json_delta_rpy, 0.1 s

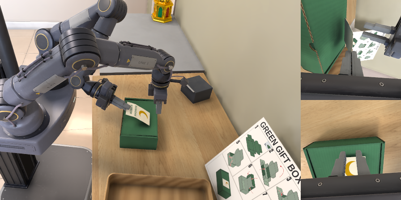R 556 -35 148, 5 0 -100, 5 -100 0, 20. L 428 -38 138, 91 -29 -29, 31 2 95, 0. Base. Camera 507 -795 842, 1 76 -65, 99 6 9

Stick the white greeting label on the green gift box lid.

{}
